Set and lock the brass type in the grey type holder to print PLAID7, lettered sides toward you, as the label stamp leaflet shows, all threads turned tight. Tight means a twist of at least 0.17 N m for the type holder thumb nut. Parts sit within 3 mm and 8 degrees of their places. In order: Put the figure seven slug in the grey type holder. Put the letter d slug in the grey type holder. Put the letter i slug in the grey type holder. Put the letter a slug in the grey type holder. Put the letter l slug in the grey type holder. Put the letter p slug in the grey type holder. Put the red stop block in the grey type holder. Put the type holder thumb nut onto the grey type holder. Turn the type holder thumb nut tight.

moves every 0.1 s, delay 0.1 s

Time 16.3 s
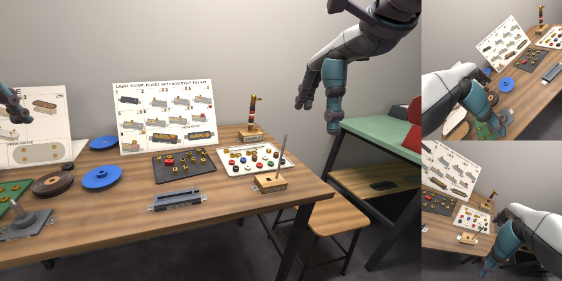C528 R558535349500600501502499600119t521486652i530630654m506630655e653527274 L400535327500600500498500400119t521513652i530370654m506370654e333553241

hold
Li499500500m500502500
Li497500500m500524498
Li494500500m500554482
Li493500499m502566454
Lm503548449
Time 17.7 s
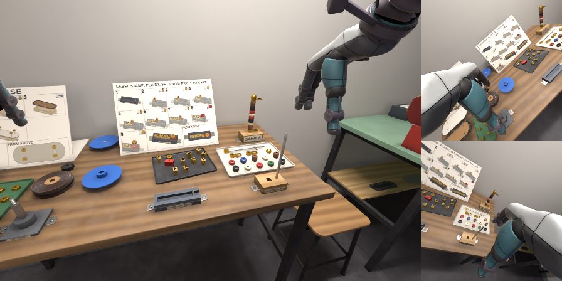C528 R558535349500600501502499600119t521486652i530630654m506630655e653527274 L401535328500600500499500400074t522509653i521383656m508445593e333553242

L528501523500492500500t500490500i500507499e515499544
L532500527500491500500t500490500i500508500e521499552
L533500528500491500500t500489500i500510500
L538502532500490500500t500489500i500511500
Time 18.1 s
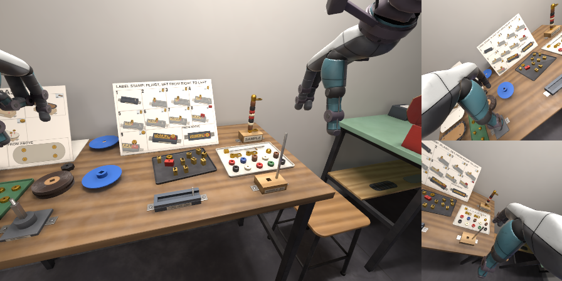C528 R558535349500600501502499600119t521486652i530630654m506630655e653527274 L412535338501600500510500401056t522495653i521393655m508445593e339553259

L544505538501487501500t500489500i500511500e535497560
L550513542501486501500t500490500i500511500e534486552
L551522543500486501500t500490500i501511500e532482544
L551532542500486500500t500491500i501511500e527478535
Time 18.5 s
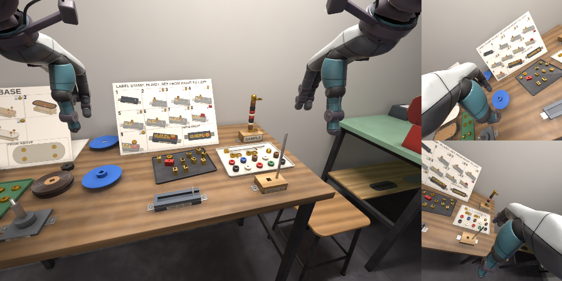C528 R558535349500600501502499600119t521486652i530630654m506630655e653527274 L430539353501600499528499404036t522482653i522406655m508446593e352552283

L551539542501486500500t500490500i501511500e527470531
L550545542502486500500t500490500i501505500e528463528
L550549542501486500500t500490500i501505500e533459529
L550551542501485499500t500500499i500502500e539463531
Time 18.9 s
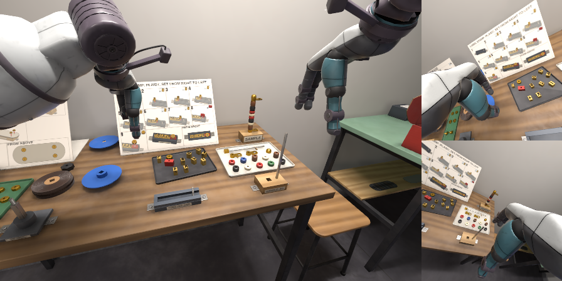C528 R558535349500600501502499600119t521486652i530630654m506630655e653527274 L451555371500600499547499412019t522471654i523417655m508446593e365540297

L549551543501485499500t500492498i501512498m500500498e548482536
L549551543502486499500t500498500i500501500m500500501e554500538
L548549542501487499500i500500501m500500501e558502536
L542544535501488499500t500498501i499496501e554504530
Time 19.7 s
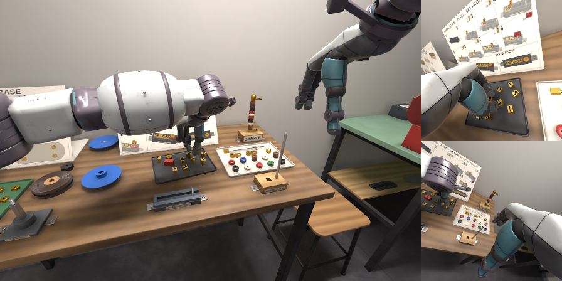C528 R558535349500600501502499600119t521486652i530630654m506630655e653527274 L483589399499600500573500432005t522461653i524425654m509446592e403534322

L501507501
hold
hold
L500501500
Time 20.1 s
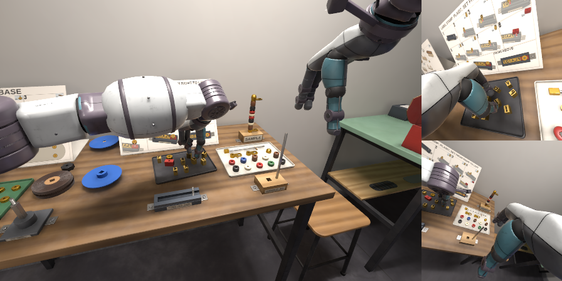C528 R558535349500600501502499600119t521486652i530630654m506630655e653527274 L484591400500600500573500432010t522463653i523421655m509446593e405536323

hold
hold
hold
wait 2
L500503499500499500500
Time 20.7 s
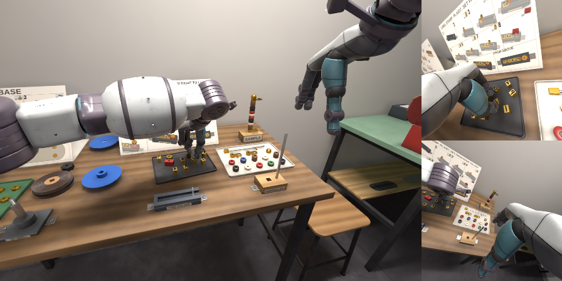C528 R558535349500600501502499600119t521486652i530630654m506630655e653527274 L484591400501600500573500432010t522463653i523421655m509446593e404536323

L499505499
L499506500
L500506500
L500507500
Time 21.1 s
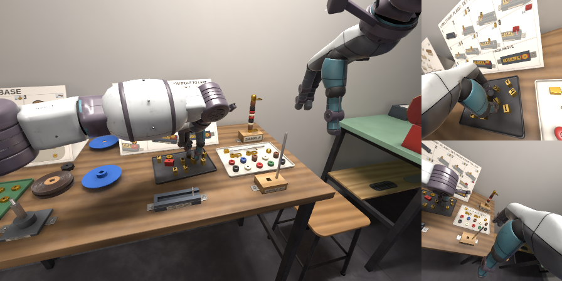C528 R558535349500600501502499600119t521486652i530630654m506630655e653527274 L484593400501600500574500433010t522463653i523421655m509446593e404537323

L500507500
L500506500
L500506499
L500506500e500500500
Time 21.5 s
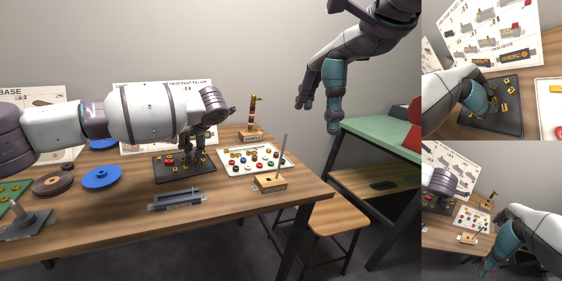C528 R558535349500600501502499600119t521486652i530630654m506630655e653527274 L484596400501600500574500433010t522463653i523421655m509446593e404539323

L500504500
L501502500
hold
hold
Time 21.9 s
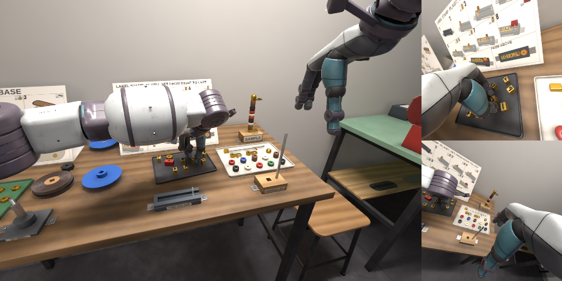C528 R558535349500600501502499600119t521486652i530630654m506630655e653527274 L484597399501600500574500433010t522463653i523421655m509446593e404539323

hold
Lt500496500i501504500
Lt500494500i501506500
Li501506500
Lt499500500
Lt500497499i500505499m500500499
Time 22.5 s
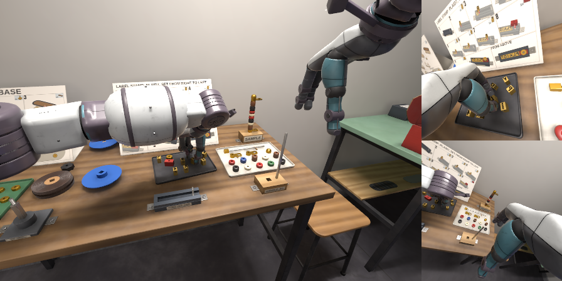C528 R558535349500600501502499600119t521486652i530630654m506630655e653527274 L484597399501600500574500433005t522460654i524424656m508446593e404539323

Lt501493497i501507497m500500497
Lt501489497i501509497m500501496
Lm500500496
L500496500m500500496
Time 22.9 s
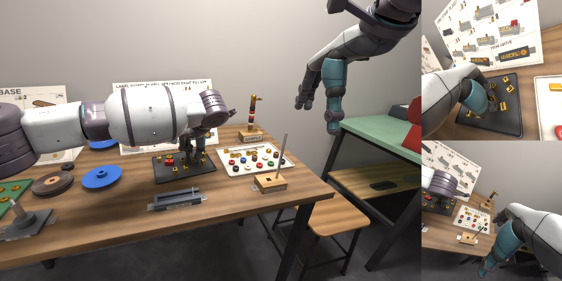C528 R558535349500600501502499600119t521486652i530630654m506630655e653527274 L484597399501600500574500433004t521460653i524426655m509446590e404539323

L500489500i501510497m500500496
L499481498500503500500m500500496
L498475495500509500500
L496475491500519500500m500500496e475483488
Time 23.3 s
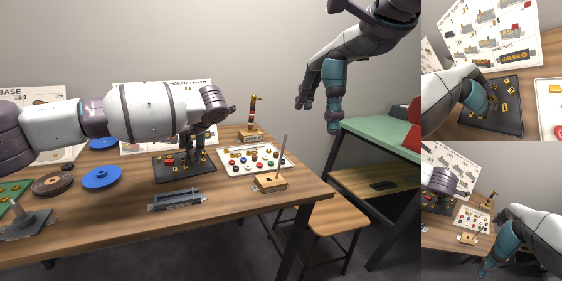C528 R558535349500600501502499600119t521486652i530630654m506630655e653527274 L484594399501600500573500432003t521459653i524426655m509446585e404537323

L494482485500532500500e461488481
L493491479500542500500m500500496e448497473
L491497476499549499500e441504466
L490499475499553499500m500499498e441507462
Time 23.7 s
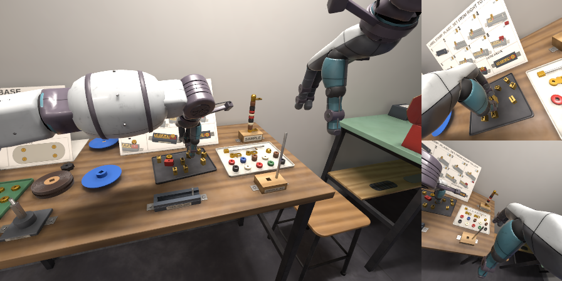C528 R558535349499600501502499600119t521486652i530630654m506630655e653527274 L482586394499600500540500408003t521459653i524426655m509446581e390533316

L490500474499554499500e447506462
L492501475499551498500e456491464
L493499478499546498500e469475470
Re499499500 L493499480499541498500e477482476
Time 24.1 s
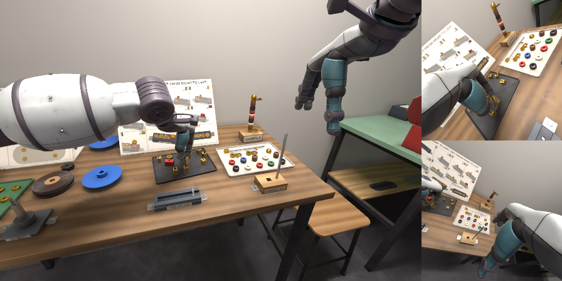C528 R558535349500600501502499600119t521486652i530630654m506630655e653527274 L479586383498600500467499405004t521459653i524426655m509445579e370533302

L493500481499539498500e481500482
L493501483499538498500e487513489
L493500484499538498500e492515494
L493500482498539499500
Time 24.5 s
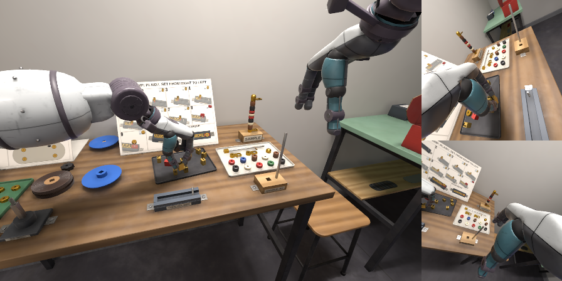C528 R558535349500600501502499600119t521486652i530630654m506630655e653527274 L476586375499600501422500438004t521459653i524426655m509445579e362530294

L493501481498541499500
L494500480498543499500
L493501478498548500500e513514514
L492501476498552500500e519510519
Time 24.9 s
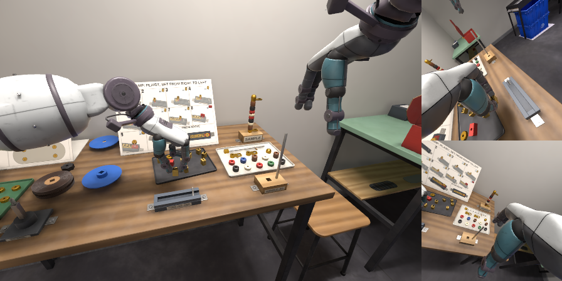C528 R558535349500600501502499600119t521486652i530630654m506630655e653527274 L473586368500600502400500490004t521459653i524426655m509445579e362538295

L492500475498555500500e522508521
L492500475498555501500e526506523
L492500476498553501500e526498522
L493501478498549501500e525493520
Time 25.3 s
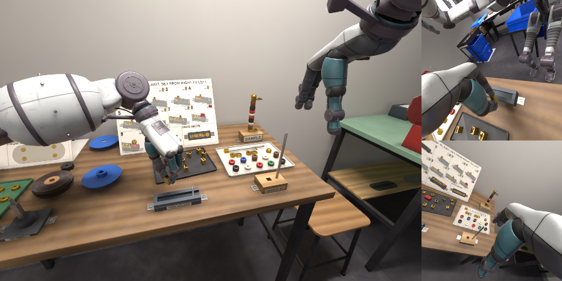C528 R558535349500600501502499600119t521486652i530630654m506630655e653527274 L470586357501600502421500561004t521459653i524426655m509445579e370541302

L494505481498539502500e521497516
L496508487499528502500e515501511
L498510493499516502500e508503506
L499510497499507501500
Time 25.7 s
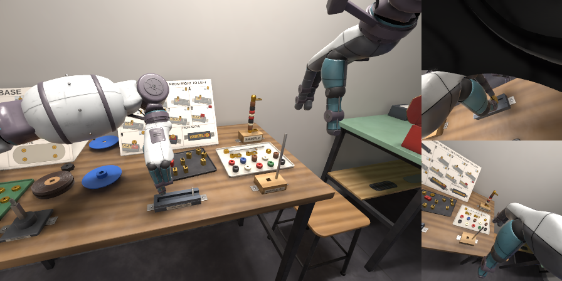C528 R558535349500600501502499600119t521486652i530630654m506630655e653527274 L467588350502600501466500594004t521459653i524426655m509445579e377540308

L500506499499502501500
L500504500
hold
L500501500
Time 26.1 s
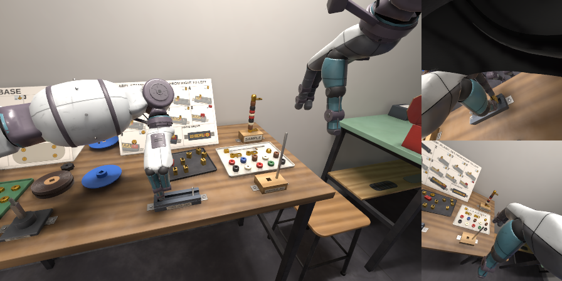C528 R558535349500600501502499600119t521486652i530630654m506630655e653527274 L467590348501600500472500596004t521459653i524426655m509445579e378541308

hold
Lt502491498
hold
hold
L499501500500498500500
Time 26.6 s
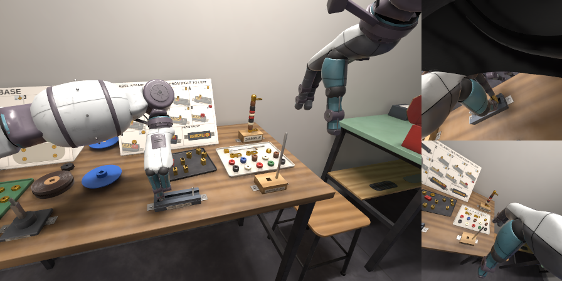C528 R558535349500600501502499600119t521486652i530630654m506630655e653527274 L467591349501600500472500596004t521459653i524426655m509445579e378541309

L498502501499496499500
L497503501498495499500
L497504501
L497505500
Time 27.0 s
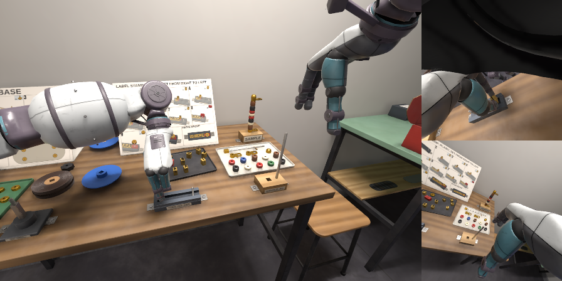C528 R558535349500600501502499600119t521486652i530630654m506630655e653527274 L467591349501600498467502595004t521459653i524426655m509445579e377542308

L498505499
L498504499
L498503499
L499502500
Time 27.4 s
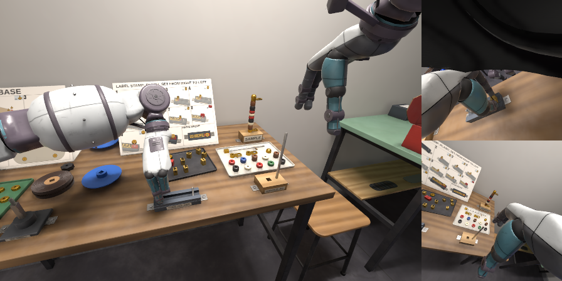C528 R558535349500600501502499600119t521486652i530630654m506630655e653527274 L466593349501600498467502594004t521459653i524426655m509445579e376543307

hold
L500501500
hold
hold
Lt501495499i501505499
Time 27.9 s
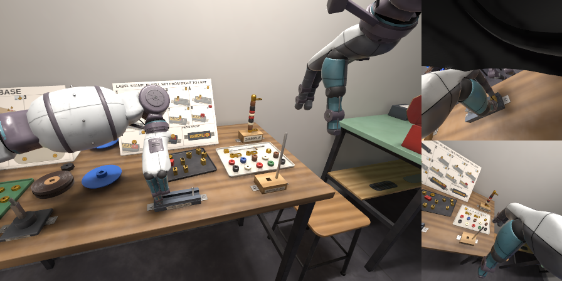C528 R558535349500600501502499600119t521486652i530630654m506630655e653527274 L465594349501600498467502594004t521459653i524426655m509445579e376544307

Lt501500500i500501500
Lt500501500i500499500
hold
Lt500501500i500499500
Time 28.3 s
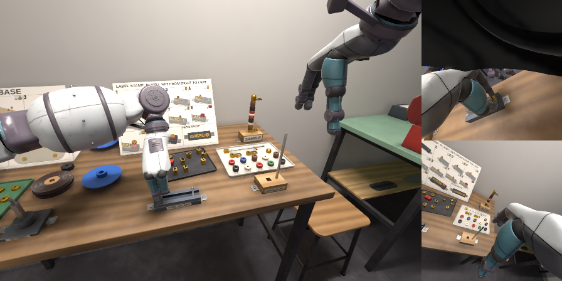C528 R558535349500600501502499600119t521486652i530630654m506630655e653527274 L465594349501600498467502594005t521460653i524424655m509445579e376544307

Lt500502500
Lt500505500i499497499
Li499497499
Lt501505500
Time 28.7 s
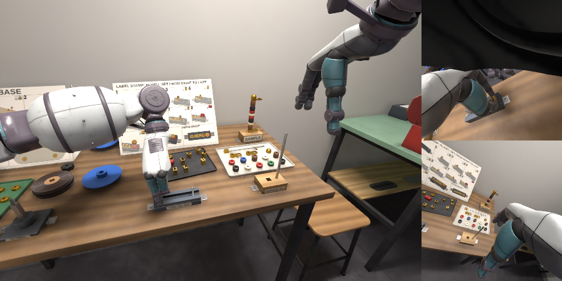C528 R558535349500600501502499600119t521486652i530630654m506630655e653527274 L465594349501600498467502594007t521461653i524423655m509445579e376544307

Lt501500500m500501506
L500498500t500499500m500501505
L500494500t500498500m500502506
L501489503500499500500m500500507e500492500
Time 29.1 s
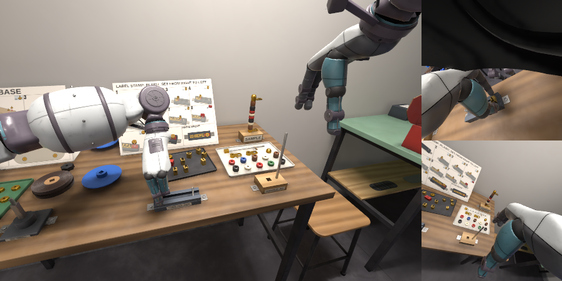C528 R558535349500600501502499600119t521486652i530630654m506630655e653527274 L465594349501600498467502594012t522465653i523420655m509446582e376544307

L502486508500496500500
L504487518500491500500m500499505
L507492532500484500500
L511497547501477501500m500500503e516497511
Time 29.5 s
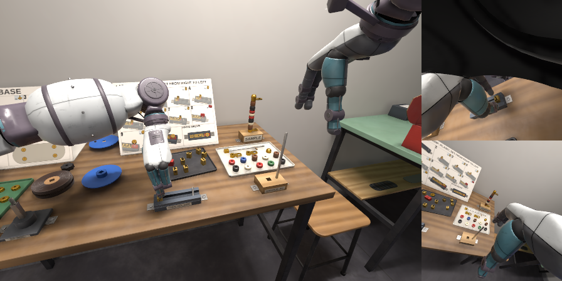C528 R558534349500600501502499600119t521486652i530630654m506630655e653527275 L466589352502600498461502592010t522463653i523420655m509446590e377541308

L514500558501472501500e520496513
L516501564501469500500e522497514
L516503566502468500500e524499515
L516504566502467501500e525499514
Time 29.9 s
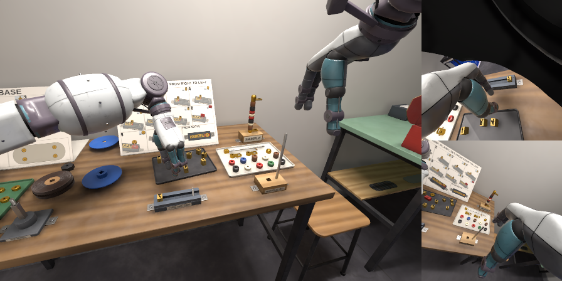C528 R558535349500600501502499600119t521486652i530630654m506630655e653527274 L471588374501600498430502572010t522463653i523420655m509446593e385540314

L515504565502468501500e526498513
L514504558502471500500e525499513
L511504548503476500500e519500509
L508504534503483500500e513500506
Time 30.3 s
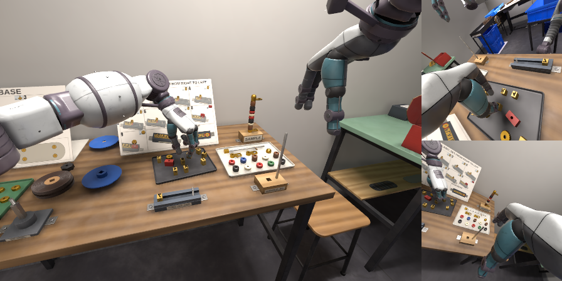C528 R558535349500600501502499600119t521486652i530630654m506630655e653527274 L477590400501600498406501535010t522463653i523420655m509446593e398540320

L504503519502490500500
L502502508
L501502503
hold
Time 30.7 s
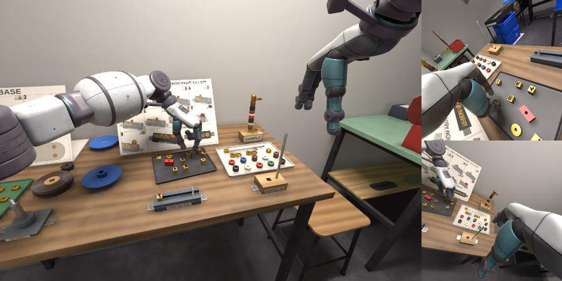C528 R558535349500600501502499600119t521486652i530630654m506630655e653527274 L479591410501600499402501519010t522463653i523420655m509446593e402540322

L500502500501500500500
hold
hold
hold
